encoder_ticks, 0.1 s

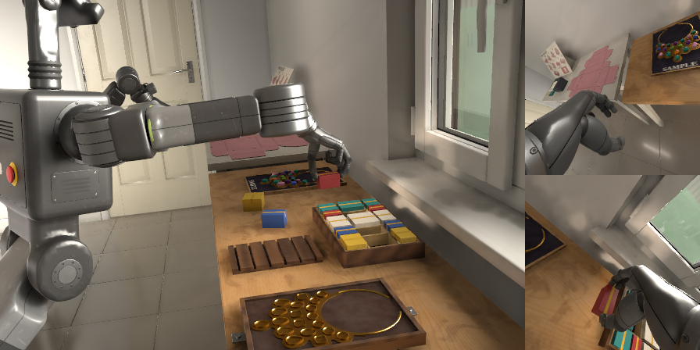R joints 104 44 -100 91 57 -77 83, 625 -278 100, 0 0 -100, 86 -52 0, 53, tips 15 12 125, 24 81 125, 7 81 125, -10 41 58, -21 40 53. L joints 55 47 -19 115 49 -102 32, 516 301 172, 0 0 -100, -100 0 0, 47, tips 15 -16 125, 24 -78 125, 6 -78 126, -10 -40 66, -22 -39 59. Torso joints 190. Base. Camera -340 -1070 466, 65 71 -28, 72 -69 -8
3228,2553,910,3078,2692,1176,2997,53,15,12,125,24,81,125,7,81,125,-10,41,58,-21,40,53,2675,2585,1833,3359,2604,884,2407,47,15,-16,125,24,-78,125,6,-78,126,-10,-40,66,-22,-39,59,190,0,0,2048

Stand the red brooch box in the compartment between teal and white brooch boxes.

3237,2670,903,3142,2685,1183,2980,39,16,21,123,23,77,125,6,76,124,-10,41,57,-21,40,52,2676,2585,1832,3359,2604,884,2407,47,15,-16,125,24,-78,126,6,-78,126,-10,-40,66,-21,-39,58,190,0,0,2048
